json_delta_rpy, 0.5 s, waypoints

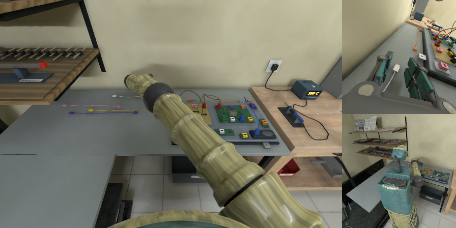R 997 -161 908, -4 -90 -42, -100 4 0, 40. Base. Head -12 42. Camera 132 -18 1494, 72 -16 -67, -21 -98 0

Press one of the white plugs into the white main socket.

{"arm": {"position": {"x": -0.1, "y": -3.2, "z": -2.8}, "rotation": {"roll": -0.5, "pitch": 0.1, "yaw": -0.5}}}
